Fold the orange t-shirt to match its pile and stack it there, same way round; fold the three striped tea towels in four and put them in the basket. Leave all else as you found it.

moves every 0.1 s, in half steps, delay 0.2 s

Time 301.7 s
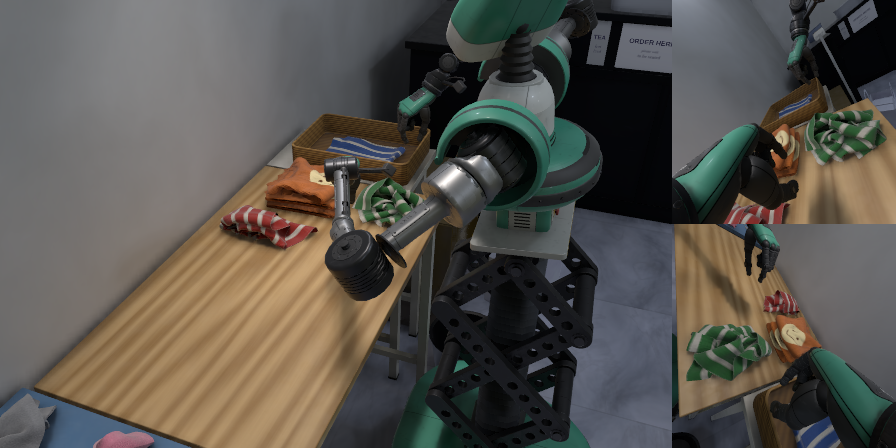C533 R553705669500600500407500464014t515527625i515567625m506544574r490540566l479539560e650622670 L508708606504594535493535407020t515478624i515428626m506456574r490460566l478461560e508673485

R515520471500480500500 L520536564508512500500e498522560
R517524467500480500500 L520540561
R517526467500482500500 L519538554501500501500
R515526471500484500500 L518536549
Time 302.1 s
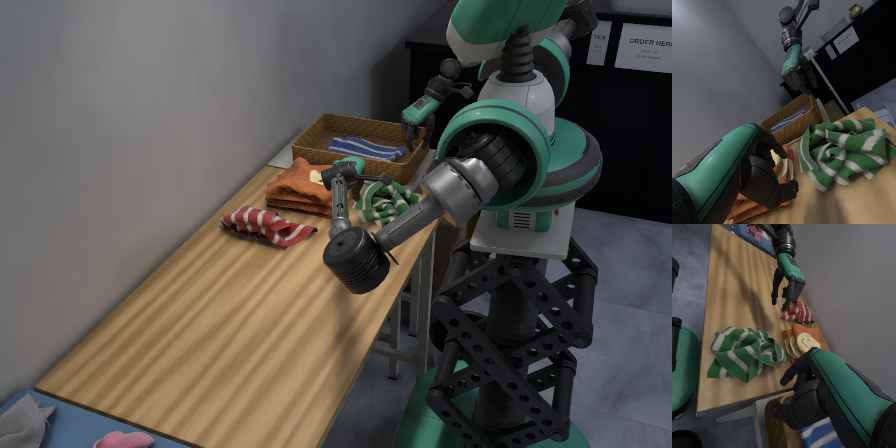C533 R556709662500600500414500449014t515527625i515567625m506544574r490540566l479539560e650623671 L513716622509591541483542411020t515478624i515428626m506456574r490460566l478461560e507678498

R512518478500486500500 L513528539
R509514484500490500500 L510520528
R507508490 L505510515
R504502496500498500500 L502504504
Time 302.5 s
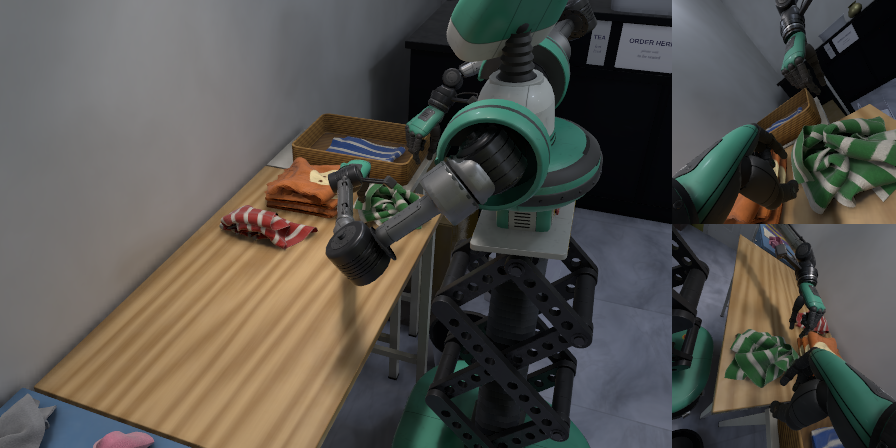C533 R559714657500600500419500441014t515527625i515567625m506544574r490540566l479539560e649624672 L516722630508591541483542411020t515478624i515428626m506456574r490460566l478461560e509682507

hold
hold
hold
hold
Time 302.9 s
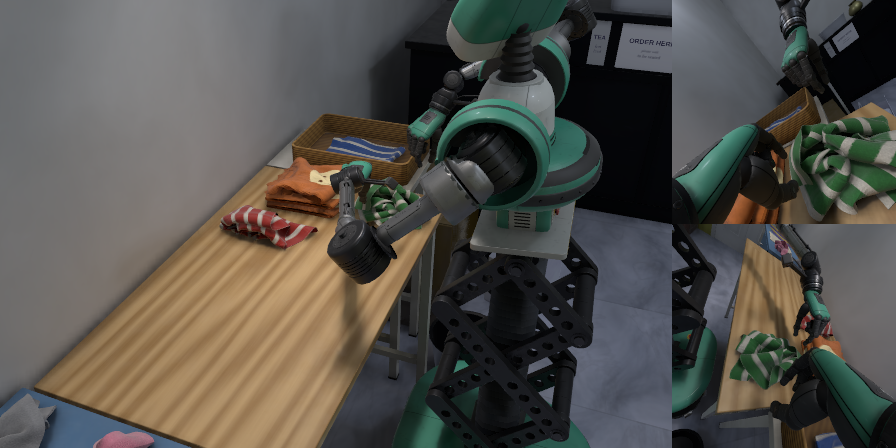C533 R559714656500600500420500440014t515527625i515567625m506544574r490540566l479539560e649624672 L516723632508591541483542411020t515478624i515428626m506456574r490460566l478461560e509683507

hold
L499498499
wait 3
L501502501501502499500t500498500i500503500
L500506503504506498500t501493499i501509498m500500499r500500499l501500499
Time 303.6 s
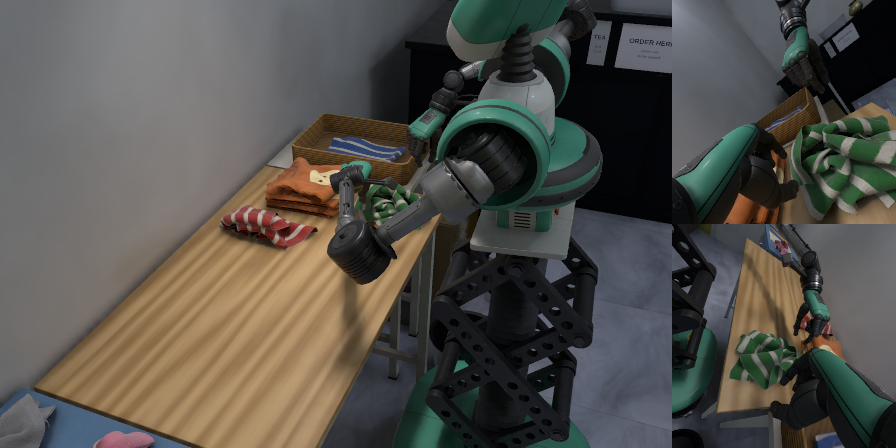C533 R559714656500600500420500440014t515527625i515567625m506544574r490540566l479539560e649624672 L516723631508591542483542411020t515478624i515428626m506456574r490460566l478461560e509682507

L502510504507508498500t500499500i500502500m500501500r499500500l501500500
L502510507510510498500t500493499i500507499m500500499r500500499
L502512507510512498500t501485496i501514496m500500497r500500497l500500498
L502512507510512498500t500501500i499498500m500500501r500500501l500500501e512516511
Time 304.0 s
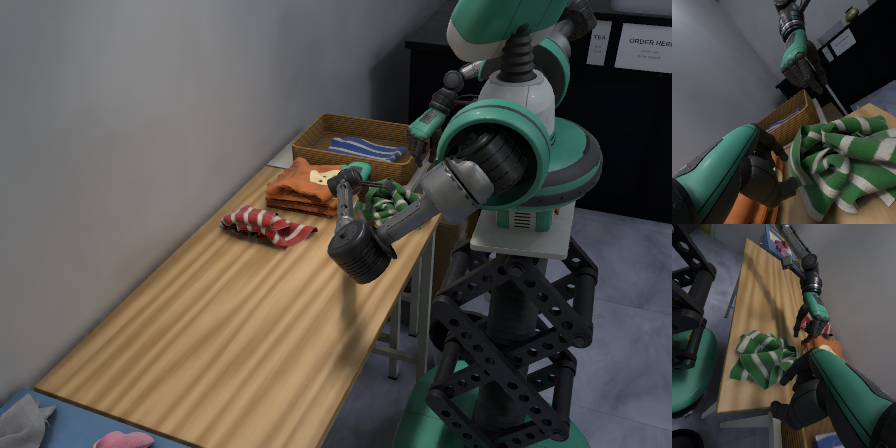C533 R559714656500600500420500440014t515527625i515567625m506544574r490540566l479539560e649624672 L517725632511589544479546413014t515474624i516433625m506457574r490460566l479461559e510684508

L502512507508510497500t500506501r500500501l500500501e512516511
L502514507507508498500m500500502
L502520507
L500522506
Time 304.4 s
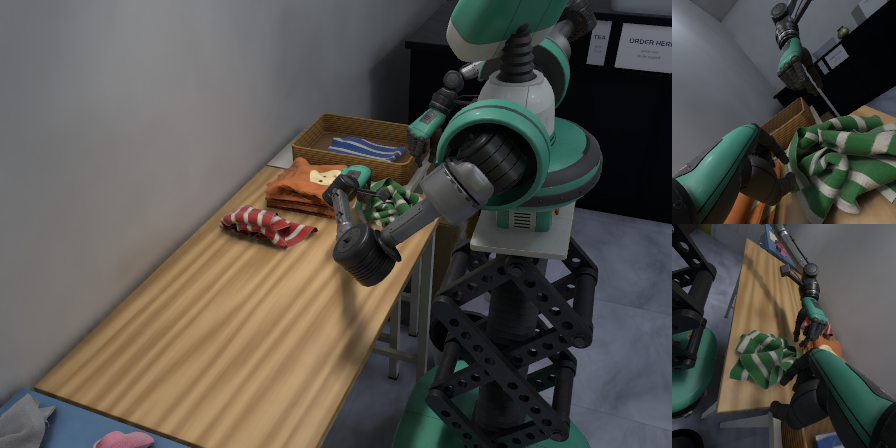C533 R559714656500600500420500440014t515527625i515567625m506544574r490540566l479539560e649624671 L517727634517586549473552419012t515473624i515433625m506457574r490460566l479461560e513687510

R500500500 L503520505
L503518503501500499500
L501514501
L500508503
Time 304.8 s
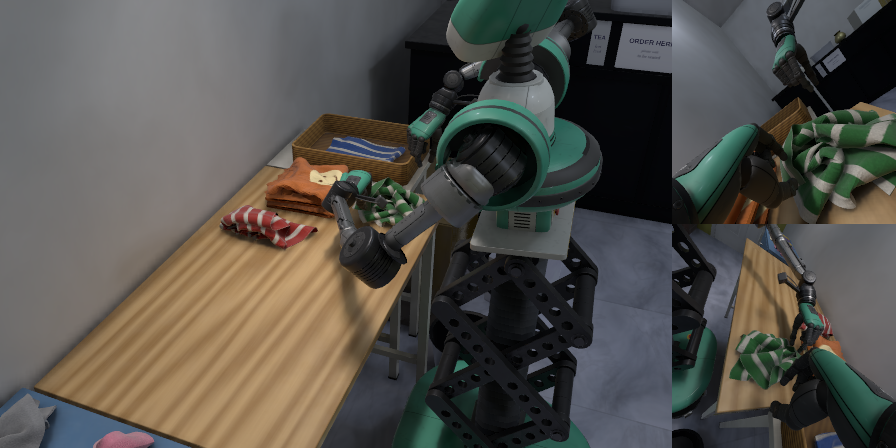C533 R559714656500600500420500440014t515527625i515567625m506544574r490540566l479539560e649624672 L518732635517585550472553420016t515475624i515431625m506457574r490460566l479461560e516690512

L500504503
L500502500
hold
hold
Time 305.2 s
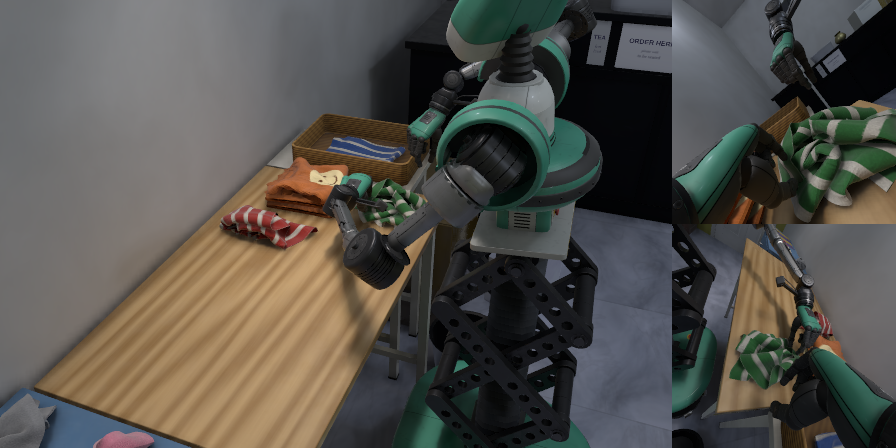C533 R559714656500600500420500440014t515527625i515567625m506544574r490540566l479539560e649624672 L518733636518585550473553420016t515475624i515431625m506457574r490460566l479461560e517691513

hold
Lt500499500i500501500
L500502497t500496499i501504499l500500499
L498504496t501485496i502515496m500500498r500500498l500500498
Lt500497500i500503500m500499500r500499500l501500500
L500502497i499500501m500500501r500500501l500500501
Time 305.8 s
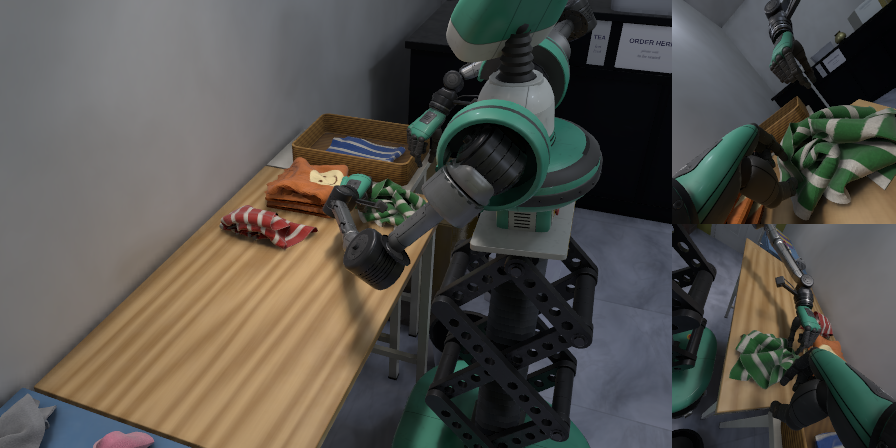C533 R559714656500600500420500440014t515527625i515567625m506544574r490540566l479539560e649624672 L518734635518585550473553420009t515471623i516436624m506457574r490460566l479461559e517691513

L500502497t499504502i499497502r500500501l500500501
L498502496t500500501i500501501
L497502497t500497501i500503501
L500502497t500497500i500502500
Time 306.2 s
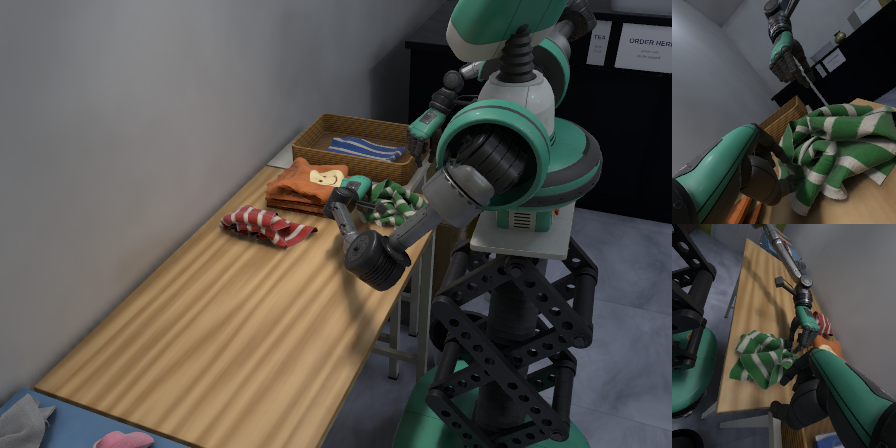C533 R559714656500600500420500440014t515527625i515567625m506544574r490540566l479539560e649624672 L517735635518585550473553420007t515470624i516438625m506457574r490460566l478461560e517691512

L500502497t500490498i501509497m500500498r500500498l500500499
L500502497t500498500i501503500m500499500r500501500l501500500
L499504499t500498499i500503499r499500500
L499502499t501490496i502510496m500500498r500500499l500500499
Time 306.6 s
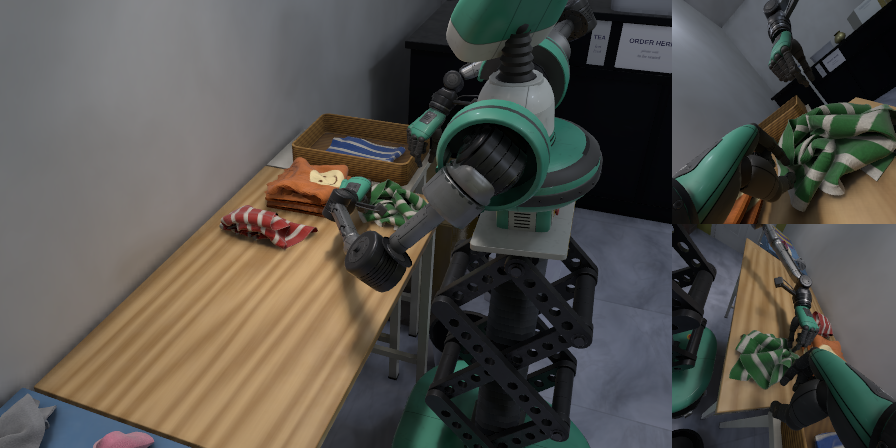C533 R559714656500600500420500440014t515527625i515567625m506544574r490540566l479539560e649624672 L517735634518585550473553420000t515463623i516444624m506457573r490460565l478461559e518692512

L500502497t500498501i500501501m500501500r500499500l500500501
Lt501493498i501507498m500501499r500500499l500500499
Lt502483493i503517492m500500498r500499498l501499498
Lt500503501i500498501m500500501r500500501l501500500
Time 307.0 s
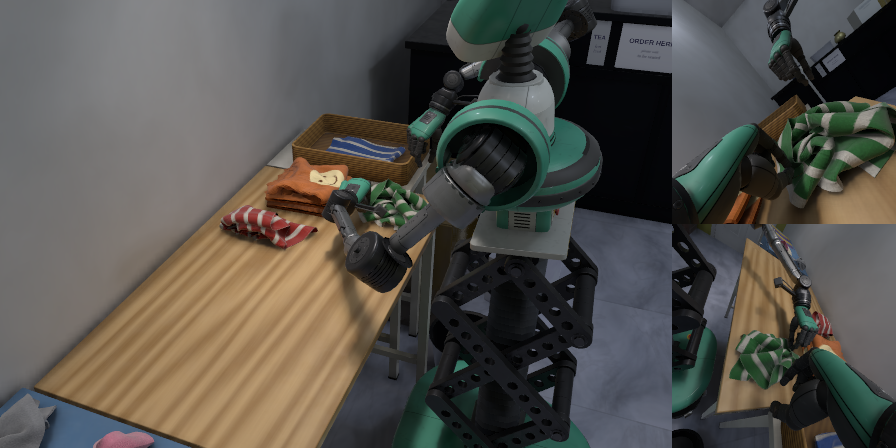C533 R559714656500600500420500440014t515527625i515567625m506544574r490540566l479539560e649624672 L517736634518585550473553420000t515460623i517447625m506457573r490460565l479461560e518692511

Lt500495499i501505499m500499500r501500500l501500500
Lt499504502i499496502m500500502r500500502l500501502
Lt500499501i500501501r500500501
Lt500498501i500501501
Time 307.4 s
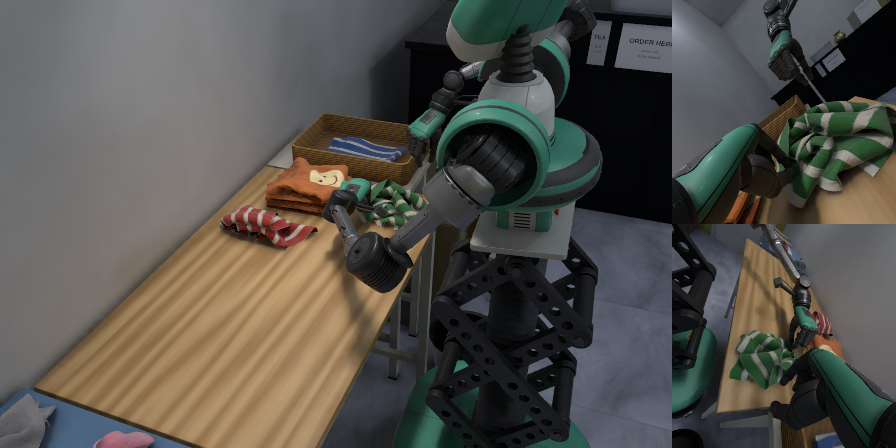C533 R559714656500600500420500440014t515527625i515567625m506544574r490540566l479539560e649624672 L517736634518585550473553420000t515461624i517447625m506456573r490460565l479461559e518692511

Li500504500
Lt500496500i501505499
Lt500494500i501506498
hold
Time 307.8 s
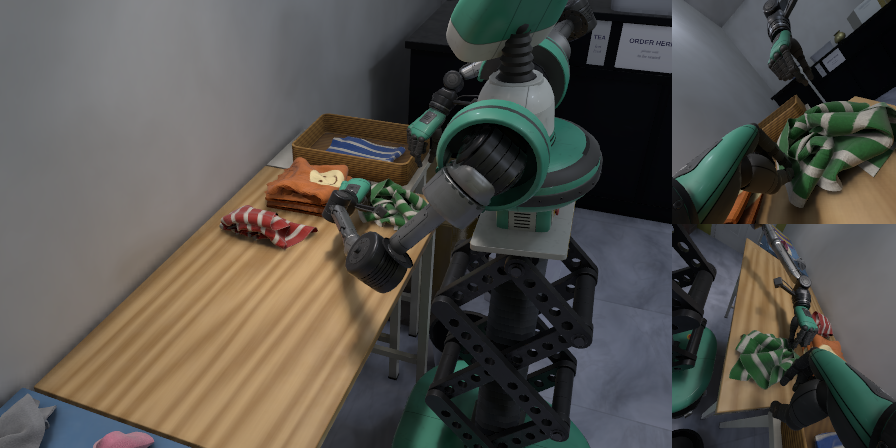C533 R559714656500600500420500440014t515527625i515567625m506544574r490540566l479539560e649624672 L517736634518585550473553420000t515460625i517448626m506457574r490460566l479461560e518692512

Lt500493499
Lt502486494i502514495m500500499r500500499l500499499
Lt503472487i505528486m500500497r500500497l501500497
Lt505461479i508539477
